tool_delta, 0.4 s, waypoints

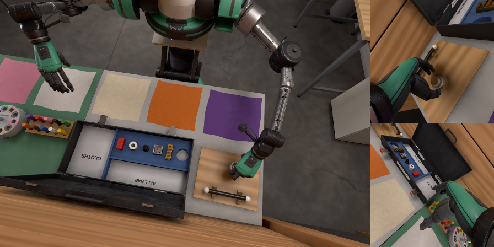R -443 627 425, 0 100 0, 27 0 -96, 96, tips 15 -12 123, 21 106 124, 4 106 125, -13 107 122, -28 104 102. L 237 821 106, 1 100 0, 62 0 79, 52, tips 15 -13 124, 24 -80 125, 6 -80 125, -10 -40 66, -21 -39 60. Base. Camera 1687, 1 94 35, 100 -1 0

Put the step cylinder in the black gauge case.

R500500500 L501500512500500500501t500500500m500500500r500500499l501500500 B500500500
